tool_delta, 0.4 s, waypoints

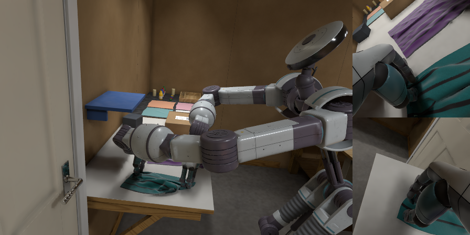R 110 649 1005, 0 100 0, -44 0 -90, 29, tips 22 32 153, 30 82 154, 6 81 155. L -141 651 1079, 0 100 -1, -20 0 -98, 15, tips 22 -42 151, 29 -76 153, 6 -80 153. Base. Camera 1509, 2 32 95, 100 -7 0

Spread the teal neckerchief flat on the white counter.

R499500503500499501486t500508500i500493500m500492500 L500500504500499499485t502480494i500515496m500510498 B500499500
